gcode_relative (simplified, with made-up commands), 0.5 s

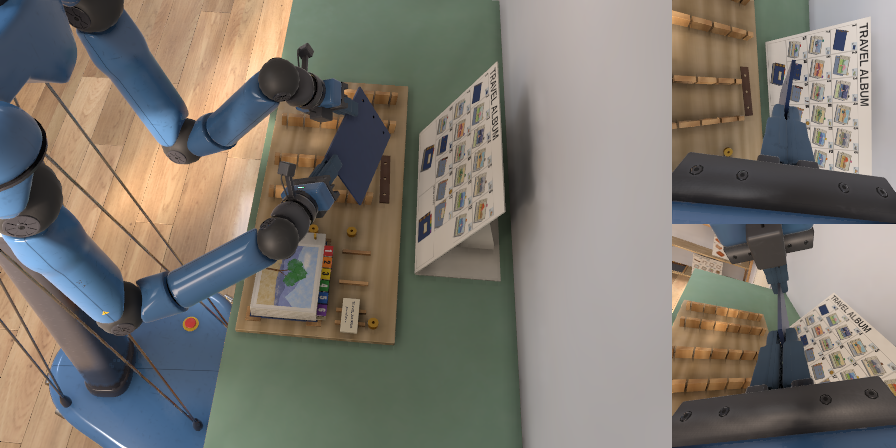R 507 100 292, 40 91 -15, 80 -26 54, 7. L 539 235 309, 59 38 -71, 81 -26 53, 3. Base. Camera 545 -805 1399, -2 57 -82, 100 4 0

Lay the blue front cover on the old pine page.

T1 G91 G1 X0.0 Y0.0 Z0.0 A0.0 B0.0 C0.0 S0.0
T2 G91 G1 X0.2 Y1.0 Z-0.6 A0.0 B0.0 C0.0 S24.3
